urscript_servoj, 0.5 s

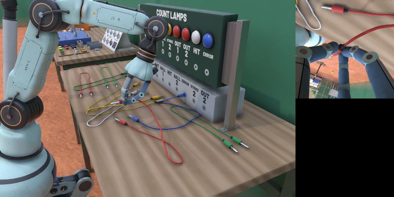R joints 33 9 83 -3 99 57, 336 -228 120, -43 6 -90, -2 -100 -6, 4, tips 0 -20 145, 1 2 145, -8 1 148. Torso joints 18. Base. Camera 113 -923 473, 35 83 -43, 91 -41 -3
servoj([0.5759, 0.1629, 1.4430, -0.0598, 1.7332, 0.9880])
rq_move(247)
set_thumb([0.000, -0.020, 0.145])
set_index([0.001, 0.002, 0.145])
set_middle([-0.008, 0.001, 0.148])
set_torso([0.018])
set_base([0.000, 0.000, 0.0000])

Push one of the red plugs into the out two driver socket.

servoj([0.4228, 0.1227, 1.4504, -0.2764, 1.5793, 0.4329])
rq_move(162)
set_thumb([0.000, 0.016, 0.120])
set_index([-0.038, -0.022, 0.094])
set_middle([0.037, -0.022, 0.093])
set_base([0.000, 0.000, -0.0001])
